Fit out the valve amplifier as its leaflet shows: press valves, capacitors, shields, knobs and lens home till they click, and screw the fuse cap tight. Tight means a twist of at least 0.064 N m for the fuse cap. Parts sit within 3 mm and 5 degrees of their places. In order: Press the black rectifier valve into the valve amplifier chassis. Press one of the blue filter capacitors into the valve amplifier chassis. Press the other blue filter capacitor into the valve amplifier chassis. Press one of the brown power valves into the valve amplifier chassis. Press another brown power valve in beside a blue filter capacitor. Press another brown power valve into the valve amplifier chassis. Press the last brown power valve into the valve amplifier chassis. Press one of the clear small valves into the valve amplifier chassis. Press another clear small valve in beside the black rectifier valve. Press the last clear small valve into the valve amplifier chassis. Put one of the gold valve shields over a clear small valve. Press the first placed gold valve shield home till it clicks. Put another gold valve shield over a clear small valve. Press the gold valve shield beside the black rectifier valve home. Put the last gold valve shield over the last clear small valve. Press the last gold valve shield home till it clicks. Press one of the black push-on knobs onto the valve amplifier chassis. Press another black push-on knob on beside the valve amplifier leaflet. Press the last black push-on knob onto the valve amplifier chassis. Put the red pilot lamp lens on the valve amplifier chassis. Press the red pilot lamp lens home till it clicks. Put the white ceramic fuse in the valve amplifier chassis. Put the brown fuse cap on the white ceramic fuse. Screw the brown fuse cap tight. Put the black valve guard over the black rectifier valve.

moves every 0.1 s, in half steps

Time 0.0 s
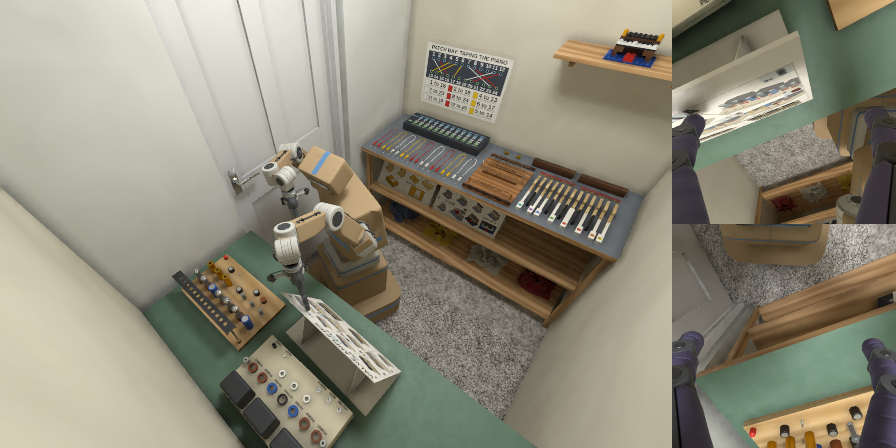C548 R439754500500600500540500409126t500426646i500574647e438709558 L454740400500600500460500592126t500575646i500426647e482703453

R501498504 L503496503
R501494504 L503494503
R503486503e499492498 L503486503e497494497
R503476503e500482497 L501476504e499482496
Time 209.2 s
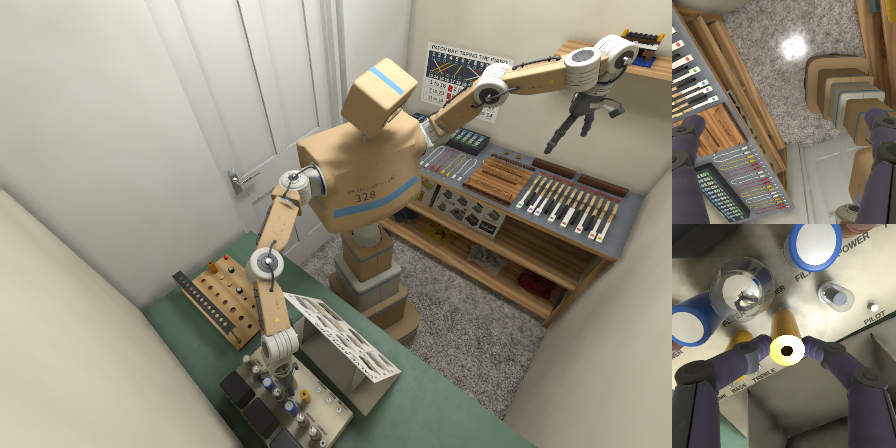C548 R447767334497600504474495597019t500484644i500520646e441674380 L659639453500600500411500453126t500575646i500426647e607607481

R501516504
R501512504
R501510504
R501504504
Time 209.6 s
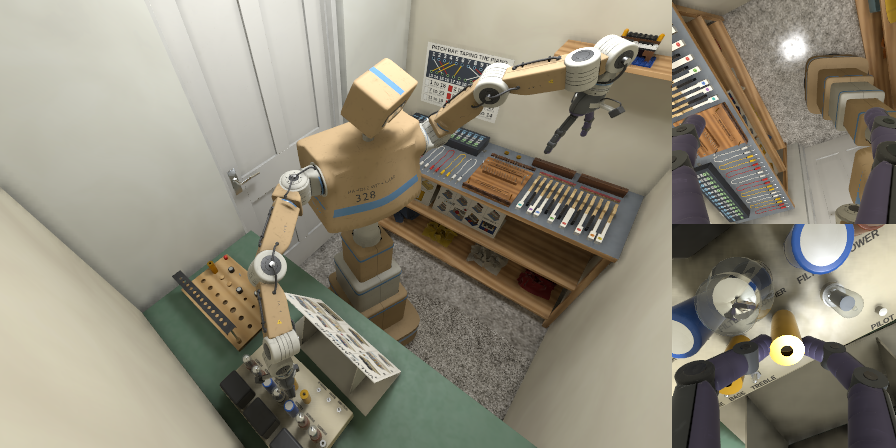C548 R447771334498600504474495597019t500484644i500520646e442676380 L659639454500600500411500453126t500575646i500426647e607607481

hold
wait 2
R501498504t500518492i500469485
R501496504t500499500i500499500
Rt500498500i500502500
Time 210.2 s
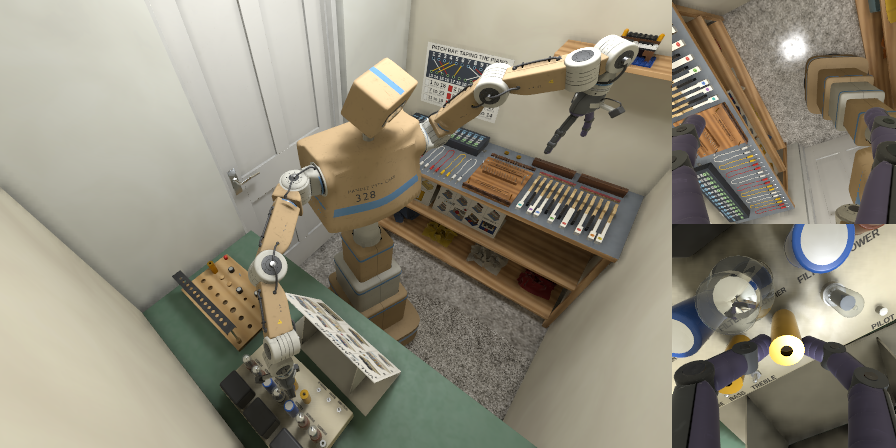C548 R447770334498600504474496597021t500483645i500520646e442676380 L659639454500600500411500453126t500575646i500426647e607608481

Rt500497500i500504500
Rt500497500
Rt500498500
Rt500498500
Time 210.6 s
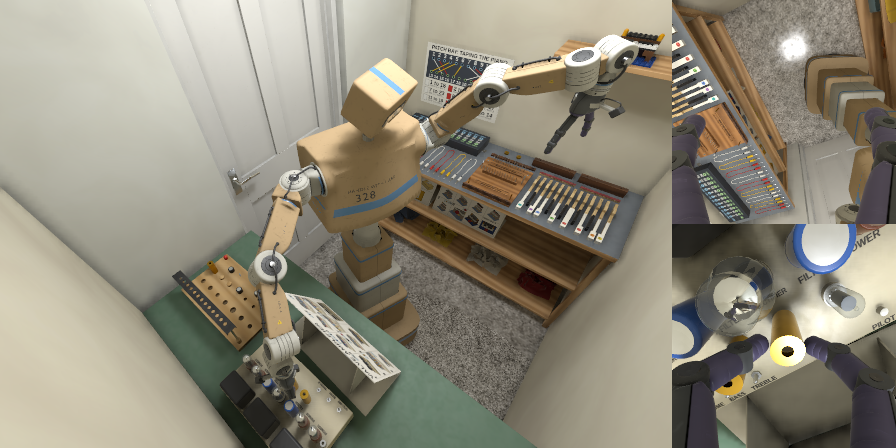C548 R447771334498600504474496597028t500479645i500524646e442676380 L659639453500600500411500453126t500575646i500426647e607607481

R501492504t500497501
R499482506t500497501
R500472507t500497501i500501500
R500468507
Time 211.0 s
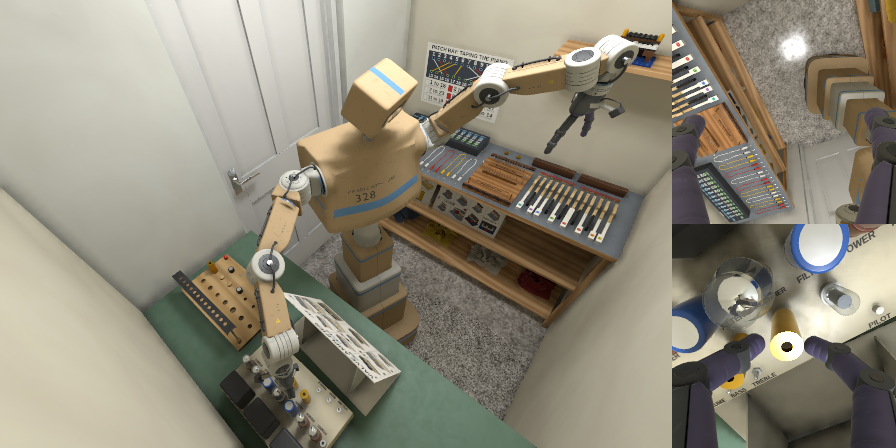C548 R447768334498600504474496597032t500476646i500524646e441674380 L659639453500600500411500453126t500575646i500426647e607607481

R498474507
R499484506t500499500
hold
hold
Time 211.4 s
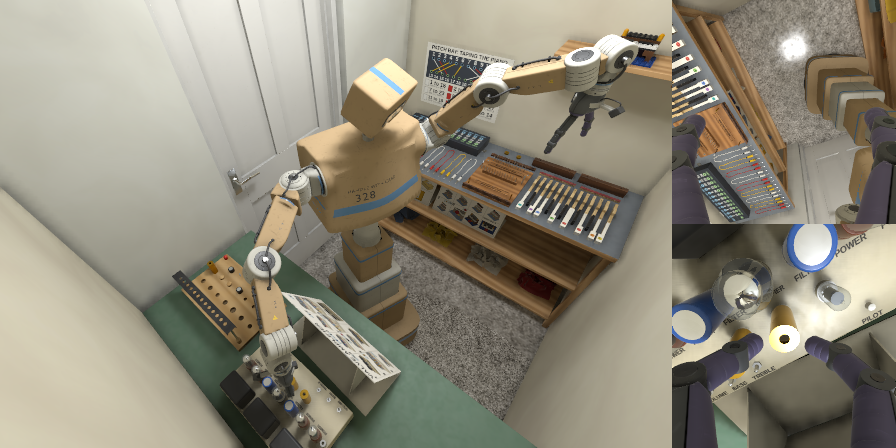C548 R446765334498600504474496597034t500475646i500525646e439672380 L659639453500600500411500453126t500575646i500426647e607607481

Rt500506500i500495500
Rt500512500i500489500
Rt500511500i500489500
Rt500504499i500494499
